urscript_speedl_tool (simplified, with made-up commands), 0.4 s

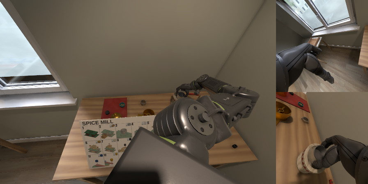R 331 602 559, 0 100 0, -75 0 66, 47, tips 15 10 105, 20 70 106, 4 69 105, -9 36 47, -18 35 43. L -469 196 -60, 0 100 0, 85 0 -52, 81, tips 13 10 103, 18 -89 104, 3 -90 105, -11 -90 102, -24 -88 86. Base. Head -59 46. Camera 1584, 0 71 70, 100 0 0

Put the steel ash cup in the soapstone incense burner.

right: speedl(in_tool([-0.021, 0.012, -0.017, 0.00, 0.00, 0.00]), a=5)
right: rq_move(154)
right: set_thumb([-0.003, 0.000, 0.000])
right: set_index([0.000, 0.000, 0.000])
right: set_middle([0.000, 0.000, 0.000])
right: set_ring([0.000, 0.000, 0.000])
right: set_little([0.000, 0.000, 0.000])
left: speedl(in_tool([0.000, 0.000, 0.000, 0.00, 0.00, 0.00]), a=5)
left: rq_move(0)
left: set_thumb([0.000, 0.000, 0.000])
left: set_index([0.000, 0.000, 0.000])
left: set_middle([0.000, 0.000, 0.000])
left: set_ring([0.000, 0.000, 0.000])
left: set_little([0.000, 0.000, 0.000])
set_base([0.000, 0.000, 0.000])
set_head([0.00, 0.00])
